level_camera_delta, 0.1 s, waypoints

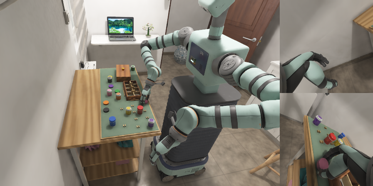R 77 671 801, 0 100 0, -61 0 -80, 31, tips 13 17 104, 20 60 105, 6 61 105. L 110 549 322, 0 100 1, 79 0 61, 50, tips 12 -8 104, 20 -70 105, 5 -70 105. Base. Camera 695, 4 60 80, 100 -6 0

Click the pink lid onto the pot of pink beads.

R491475502500500500484t503531489i498484496m499486495 L500500500500501499501t500500500i500500500m500499500 B501501500
